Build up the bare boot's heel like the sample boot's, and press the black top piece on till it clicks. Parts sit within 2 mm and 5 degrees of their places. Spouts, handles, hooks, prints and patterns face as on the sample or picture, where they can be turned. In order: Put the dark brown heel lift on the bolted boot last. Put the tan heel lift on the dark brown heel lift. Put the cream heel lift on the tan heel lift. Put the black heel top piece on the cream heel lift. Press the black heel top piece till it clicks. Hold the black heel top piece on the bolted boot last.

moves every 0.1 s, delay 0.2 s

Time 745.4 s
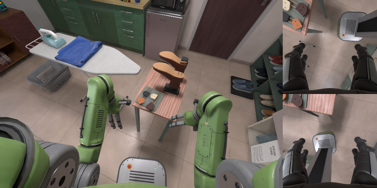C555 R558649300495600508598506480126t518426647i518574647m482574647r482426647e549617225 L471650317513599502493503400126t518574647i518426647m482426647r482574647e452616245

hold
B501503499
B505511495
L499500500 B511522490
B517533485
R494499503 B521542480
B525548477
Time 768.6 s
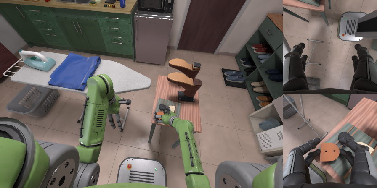C555 R534690337465568564587500549049t518467647i518532646m482535647r482465647e550623224 L471649317513599502493503400126t518574647i518426647m482426647r482574647e452615245

R500486500m500496500
R499492500r500505500
hold
Rm500495499
Rr500505499
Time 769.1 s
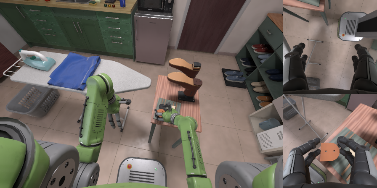C555 R534682337465568564587500549049t518467647i518532646m482535647r482466647e550622222 L471648317513599502493503400126t518574647i518426647m482426647r482574647e452615245

Rm500494499
Rm500494499
Rr500506499
R501499502
R503498506m500493499
R508496513499503500500
R514493518498506499500r500507499
R519489519494508497500
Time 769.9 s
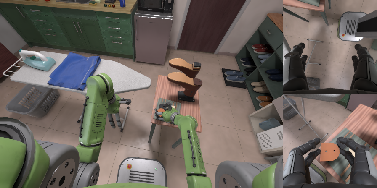C555 R535681338465568564587500549049t518467647i518532646m482534647r482466647e550622223 L471648317513599502493503400126t518574647i518426647m482426647r482574647e452615245

R523485519491510496500m500492499
R525484517489510495500m500492498
R525484515487510495500r500508498
R525483514487510495500m500492498
R526481514487510496500
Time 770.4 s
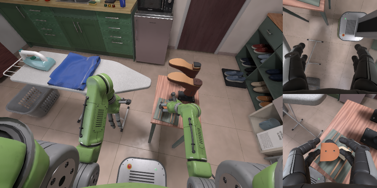C555 R546676348478577559594500535049t518467647i518532646m482534647r482466647e551620235 L471648317513599502493503400126t518574647i518426647m482426647r482574647e452615245

R529478514489510497500
R532476514492511498500m500491499r500509499
R534476514498512499500
R533475513505512500500
R532476511510512500500
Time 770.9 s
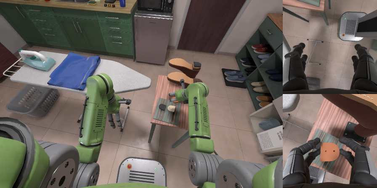C555 R562665356492589544599501516049t518467647i518532646m482534646r482466646e554613252 L471648317513599502493503400126t518574647i518426647m482426647r482574647e452615245

R530477509512510500500
R528479508514509500500m500490498r500510498
R527479509515509499500
R528479510513510498500
R528479509511510498500
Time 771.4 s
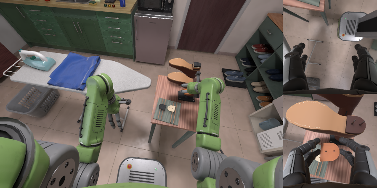C555 R579653363502581559600501496049t518467647i518532646m482534647r482466647e555612253 L471648317513599502493503400126t518574647i518426647m482426647r482574647e452615245

R526481508509509499500
R522485507506507499500m500489498r500510498
R515492504502505499500r500511498
R507498502
R502499500
